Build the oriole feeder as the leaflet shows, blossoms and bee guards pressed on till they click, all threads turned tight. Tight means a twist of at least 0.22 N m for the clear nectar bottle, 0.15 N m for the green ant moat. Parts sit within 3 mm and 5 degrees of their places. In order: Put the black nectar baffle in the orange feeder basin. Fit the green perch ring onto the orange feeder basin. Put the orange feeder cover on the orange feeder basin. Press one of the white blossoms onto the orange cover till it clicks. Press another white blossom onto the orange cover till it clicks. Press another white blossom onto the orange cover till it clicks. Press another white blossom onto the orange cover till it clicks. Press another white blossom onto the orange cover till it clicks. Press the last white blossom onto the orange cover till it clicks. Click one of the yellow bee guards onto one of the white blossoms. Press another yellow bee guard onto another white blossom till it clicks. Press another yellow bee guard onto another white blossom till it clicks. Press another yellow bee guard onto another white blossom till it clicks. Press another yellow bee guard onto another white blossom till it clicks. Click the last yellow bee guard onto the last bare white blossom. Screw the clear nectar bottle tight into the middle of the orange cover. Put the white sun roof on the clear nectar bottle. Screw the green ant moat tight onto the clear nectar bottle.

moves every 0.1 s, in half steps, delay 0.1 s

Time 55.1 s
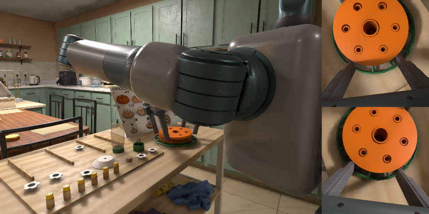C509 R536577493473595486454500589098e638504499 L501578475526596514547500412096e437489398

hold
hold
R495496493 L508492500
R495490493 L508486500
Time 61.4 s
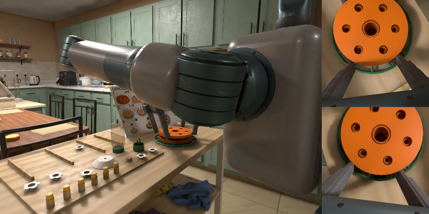C509 R535579493484597483453507588097e631503500 L501576475528595509548494413096e438489399

R496504496 L506506500
R496504496 L507504498
L507504498
R496502496
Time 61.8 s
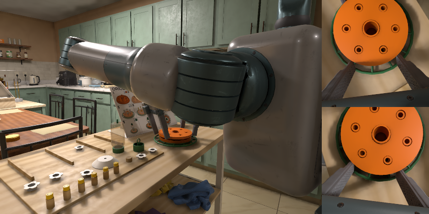C509 R535580493484597483453507588097e631504500 L501577475528595509548494413096e438490400

hold
hold
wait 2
R494500495 L506502500
R494502495 L506504500
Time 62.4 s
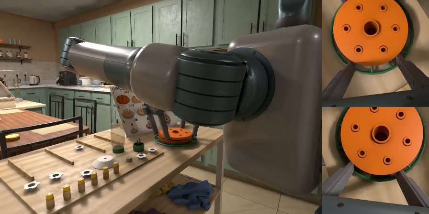C509 R535581493484597483453507588097e631504500 L501578475528595509548494413096e438490400

R494504495 L506506500
R494506497 L506506500
R494506495 L506506500
R494506495
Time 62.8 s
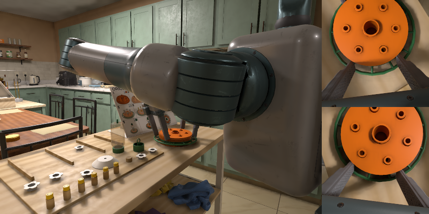C509 R535581493484597484453507588097e631504500 L501579475528595509548494413096e438491400

L507504498
hold
hold
hold
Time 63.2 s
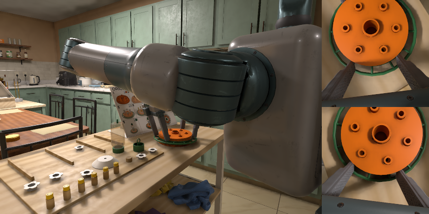C509 R535582493483597484453506588097e631505500 L501579475528596509548495412096e438491400

hold
R496502496
R496500496 L506502500
R497498497
L506504500
R500496497
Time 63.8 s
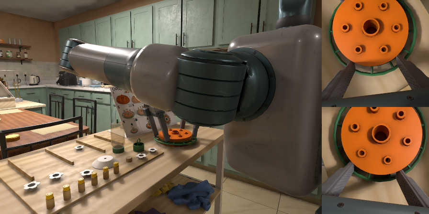C509 R535581493483597484453506588097e631505500 L501580475528595509548494413096e438491400

L506502497
R501496499 L503502497
hold
R503498500 L498500496
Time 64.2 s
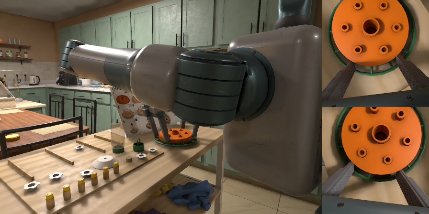C509 R535581493483597483453507588097e631505500 L501581475529595509548494413096e438492400

R506498500 L497500494
R507496501 L495498493
R507496501 L493496493
R506496500
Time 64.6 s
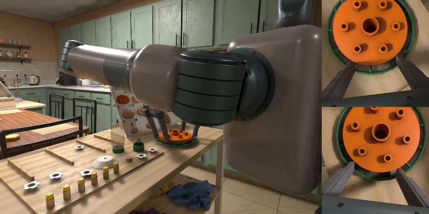C509 R536581494483597483453507588097e632505500 L501581475529595509548494412095e437492399

R503496500
hold
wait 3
R498498496 L498500496
L496500496
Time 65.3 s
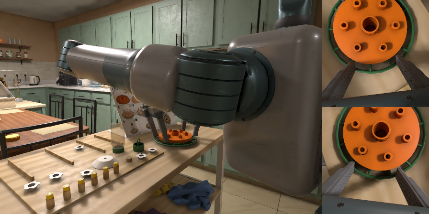C509 R537581494483597483453507588097e633505500 L500581474529595509548494412095e437492399

hold
R497498497
hold
hold
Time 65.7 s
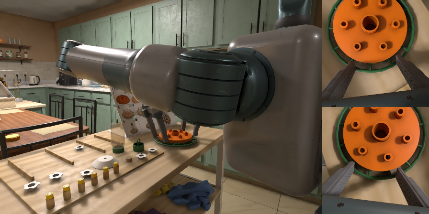C509 R537581494483597483453507588097e632505500 L500581474529595509548494412095e437492399

hold
R504492498 L494492495
R507488501 L491486492
R509482503 L491482492
R506480500 L495478493
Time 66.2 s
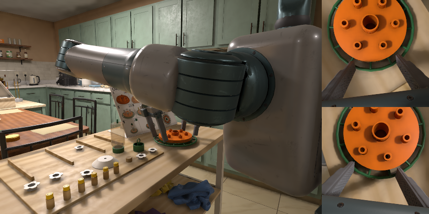C509 R537580494483597483453507588097e633504500 L499580474529595509548494412095e436492398

R503472497 L498470496
R501460499 L500460494500502500497
R507444504 L498454487499504501500
R517432511501500501500e513466495 L496452475497508506491
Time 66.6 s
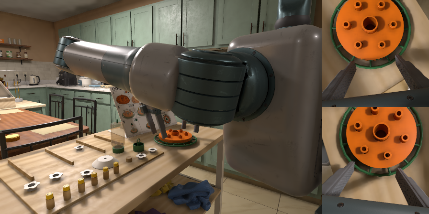C509 R538575495483597483453507588097e634503499 L499575473529595509547494412092e436490397

R533424520 L488460457498514511500
R548418531503500503500 L484472438496522516488
R565414544504500501500 L477490419495530523500e495462479
R577412555506502503500 L475504406495534526488e496464480
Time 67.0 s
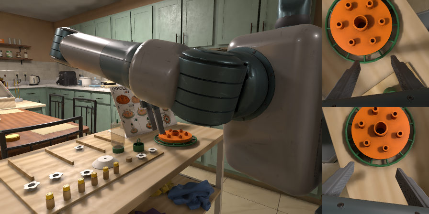C509 R543564498482597484453506588097e638497498 L497569467524597506540495409071e435484394

R584414559506502503500 L474516399495538528500e496466480
R586418560506502503500 L474522402498536528494
R577428555506502503500 L476522415498532526500
R564440546 L479524429499526521500
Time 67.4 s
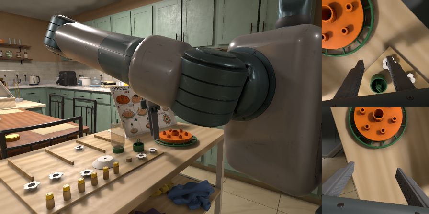C509 R556550508480597487454502589097e650493494 L493572451509600501522499402053e434478390

R548456534504500501500 L484520450499520516500
R533470520 L490518466
R519480512 L495512482499508504500
R509488503501500499500 L498506490499504501497
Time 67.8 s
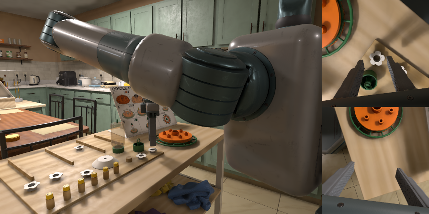C509 R564543514479597489454500589097e657492492 L490575444501600500511500401053e433476388

hold
L500500497500500500500
hold
hold
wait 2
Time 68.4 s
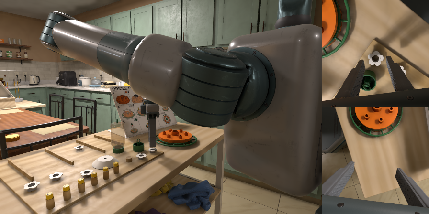C509 R565543514479597489454500589097e657491491 L490576443501600500510500401050e433477388

L500508497500498500500
L501518496500496500500
L501530496
L503538497501494501500
L503534497
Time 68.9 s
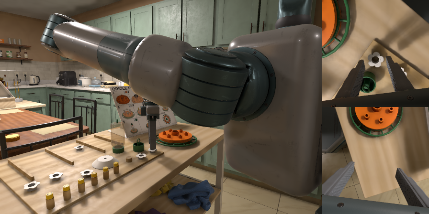C509 R565543514479597489454500589097e657491491 L490579443501600500512500401050e433478389

L501526499
R500498497 L500514497
hold
hold
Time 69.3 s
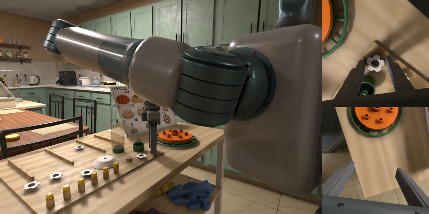C509 R565543514479597489454500589097e657491491 L491583443500600500514500401050e433481391

hold
L500498497500500500476
hold
hold
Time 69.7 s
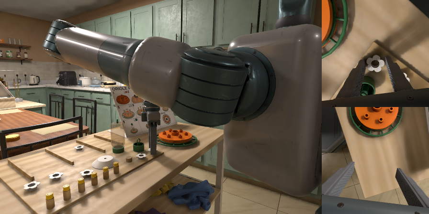C509 R565543514479597489454500589097e657491491 L491584443500600500514500401036e433481391

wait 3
L500494497
L500488497e503490500
L500476500
L504464504
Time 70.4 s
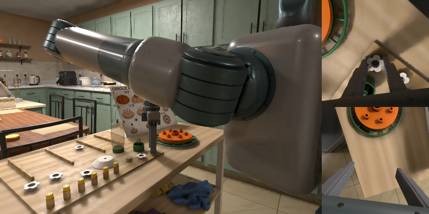C509 R565543514479597489454500589097e657491491 L491583443500600500514500401036e433481391

L512456517500496500500
L524450530500494500500
L537452554500490500500
L552456573500486500500
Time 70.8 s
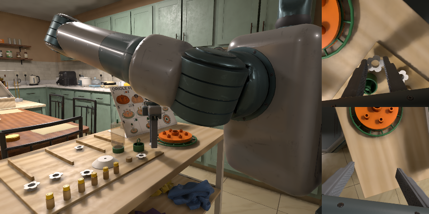C509 R565543514479597489454500589097e657491491 L492577445500600500515500401036e435477391

L566466591501482499500e574490574
L575472605501480499500
L579480612503478500500
L582484614503478500500
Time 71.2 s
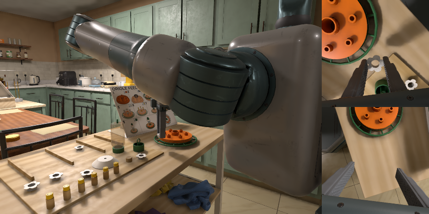C509 R565543514479597489454500589097e657491491 L502571459500600499524499403036e446475402

L584488616503478500500
L582492614503478500500
L576498609503480500500
L569504596503482500500
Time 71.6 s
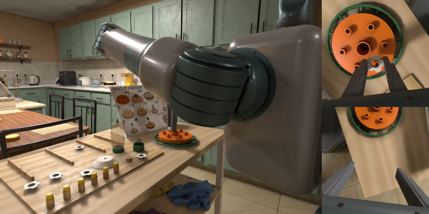C509 R565543514479597489454500589097e657491491 L515569478500600499536499407036e462477415

L555508579503486500500
L543512559503488500500
L527512539
L514510521
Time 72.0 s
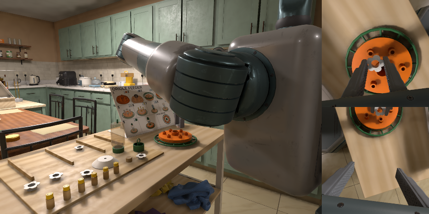C509 R565543514479597489454500589097e657491491 L525570492500600500544500410036e476483424

L506506508500498500500
hold
hold
hold
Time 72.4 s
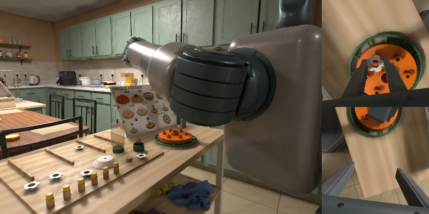C509 R565543514479597489454500589097e657491491 L527572495500600500546500411036e480485426

hold
L498500496
L498502496e506502503
L500506497
L500508497
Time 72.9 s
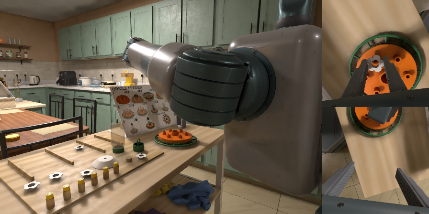C509 R565543514479597489454500589097e657491491 L527572495500600500546500411036e480485426

L501512496
L501512496
hold
hold
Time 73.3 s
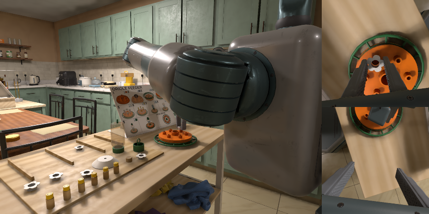C509 R565543514479597489454500589097e657491491 L527574495500600500546500411036e480485426

L500500497
hold
hold
L500504497
L500510497
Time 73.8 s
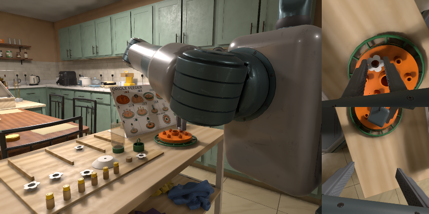C509 R565543514479597489454500589097e657491491 L527575495500600500546500411036e480486427

L500512497
L499512499
L499514499
L498516496
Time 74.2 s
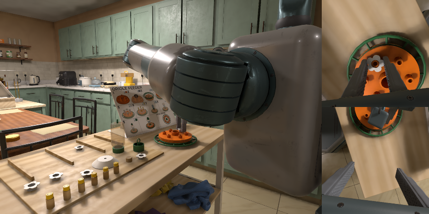C509 R565543514479597489454500589097e657491491 L527577495500600500546500411036e480487427

L498520496
L498524496
L498524496
L498522496
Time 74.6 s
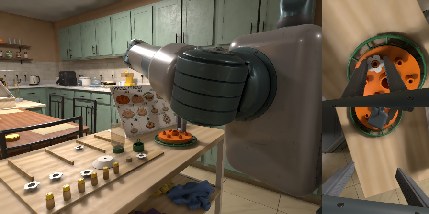C509 R565543514479597490454500589097e657491491 L527577495500600500546501411036e480487427

L498514496
L498506496499500499510
L498504496499500499507
hold
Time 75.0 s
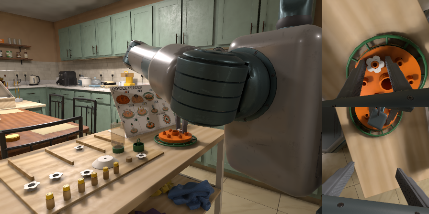C509 R565543514479597489454500589097e657491491 L527579495500600500546500411046e480488427

hold
hold
hold
hold
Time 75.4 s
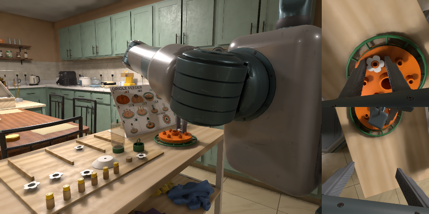C509 R565543514479597490454500589097e657491491 L527578495500600500546500411043e480488427

hold
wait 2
L500482497
L500468497
L500468497
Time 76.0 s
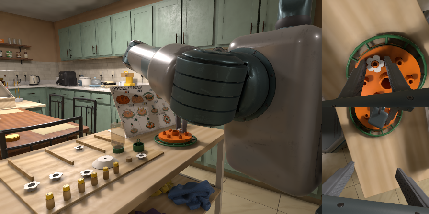C509 R565543514479597489454500589097e657491491 L527577495500600500546500411043e480488427

hold
L500490497
hold
hold
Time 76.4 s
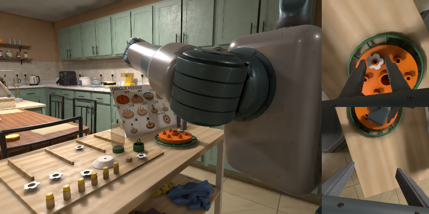C509 R565543514479597489454500589097e657491491 L527574495500600500546500411043e480486426

L500498497500500500479
hold
hold
hold
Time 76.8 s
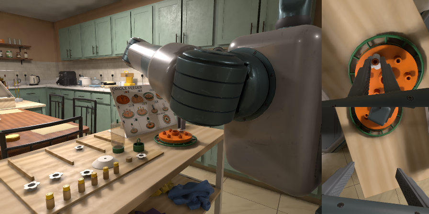C509 R565543514479597489454500589097e657491491 L527574495500600500546500411022e480486426

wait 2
L500502497
L500508497501500501500
L500516497
L500520497
L497520497
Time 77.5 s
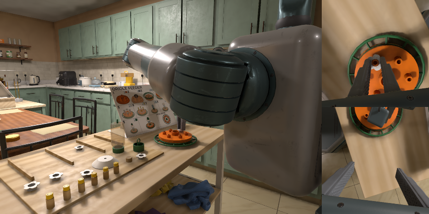C509 R565543514479597489454500589097e657491491 L527575495500600500546500411022e480486427

L497522497
L497524497
L497528497
hold
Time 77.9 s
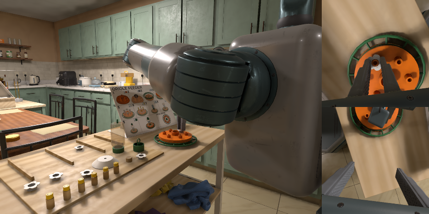C509 R565542514479597490454500589097e657491491 L527576495500600500546500411022e480487427

L497526497
L497508497
L498490496
L498486496
hold
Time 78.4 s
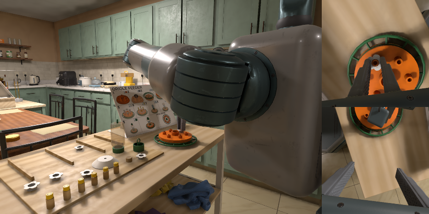C509 R565543514479597489454500589097e657492491 L527576495500600500546500411022e480487427

hold
hold
L500496497
hold
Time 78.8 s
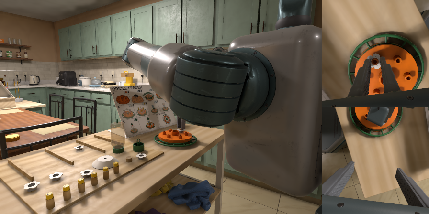C509 R565542514479597490454500589097e657491491 L527574495500600500546500411022e480486426

L499496499
L500490497
L498478496
L497466494
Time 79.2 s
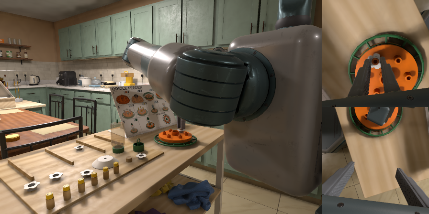C509 R565543514479597489454500589097e657491491 L527573495500600500546500411022e480485426

L491460486500502500500
L482456472500506500500
L468462452500510500505e456462471
L452472431500514500500
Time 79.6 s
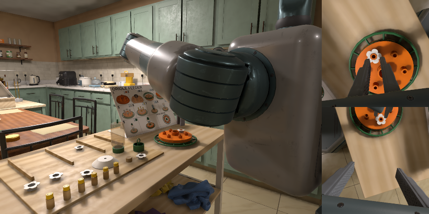C509 R565543514479597489454500589097e657491491 L525568493500600500544500410022e478482425

L440488409499520499504
L428500392499524499500
L419510381499526499504
L413514376500526500500
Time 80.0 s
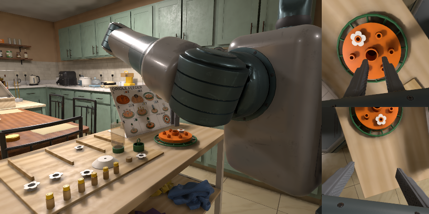C509 R565543514479597489454500589097e657491491 L516566479500600500534500406035e465476417

L413516373500526500505e395490413
L415516372499528501500
L415518372497528500504
L415518372497528500500
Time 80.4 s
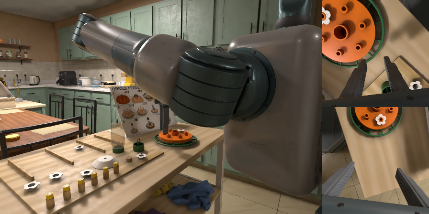C509 R565543514479597489454500589097e657491491 L502568459500600501520501402045e447473403

L413518376499526499504
L416520379500526500500e418512394
L425520390499522501500e430514402
L437522406499520501500e446514417
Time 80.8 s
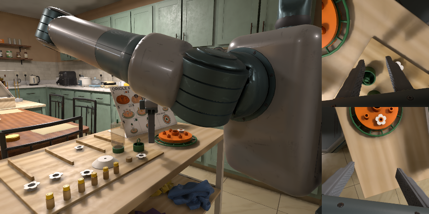C509 R565543514479597489454500589097e657491491 L488572440500600501505501400048e432475386

L453522430497514500500e461516439
L468520452497510500500
L483516471497506500503
L492510485
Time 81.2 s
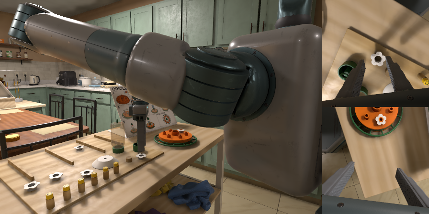C509 R565543514479597489454500589097e657491491 L480575429500600500497500400050e424477374

hold
L498500496
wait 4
L500506497
L500516497
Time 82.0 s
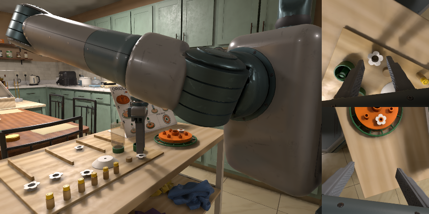C509 R565543514479597489454500589097e657491491 L480576428500600500496500400051e423477373

L501530499
L501538499
L503536497
L503526497
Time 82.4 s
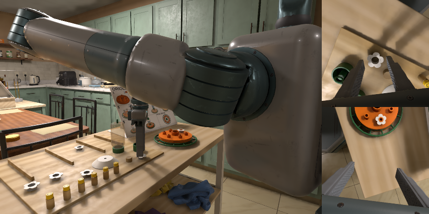C509 R565543514479597489454500589097e657491491 L480580428500600499496499400051e423480374

L500514497
L500506497
hold
hold
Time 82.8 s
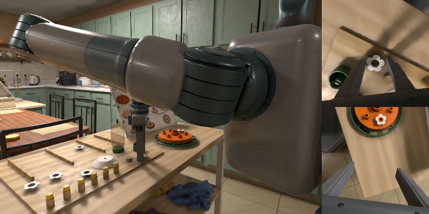C509 R565543514479597489454500589097e657491491 L480584428500600500496500400051e423482375

L500500497503498500475
hold
L500498497
L500498497500500500500
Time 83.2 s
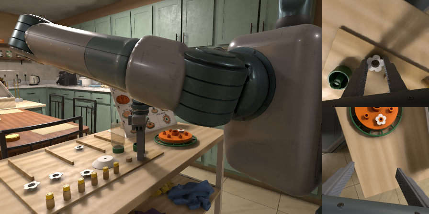C509 R565543514479597489454500589097e657491491 L480584428500600500497500400036e423482375

hold
hold
L500494497
L501488499
L503476500
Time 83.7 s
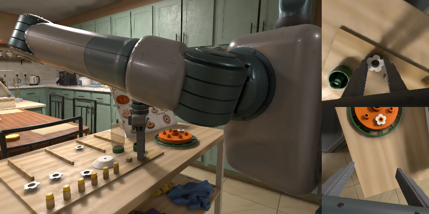C509 R565543514479597489454500589097e657491491 L480583428500600500497500400036e423482375

L504466504500502500500
L515456514500506500500e516472512
L528454529500512500500
L547458546500520500500
